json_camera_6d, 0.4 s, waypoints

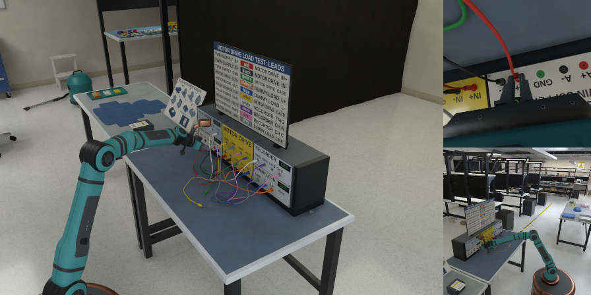R -81 3 2172, 71 30 64, -52 -38 76, 11. Camera 1070, -2 -89 -46
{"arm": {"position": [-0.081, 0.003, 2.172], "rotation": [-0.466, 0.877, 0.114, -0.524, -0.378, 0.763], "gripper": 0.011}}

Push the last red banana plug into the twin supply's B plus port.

{"arm": {"position": [-0.069, 0.000, 2.179], "rotation": [-0.467, 0.877, 0.114, -0.524, -0.378, 0.763], "gripper": 0.000}}
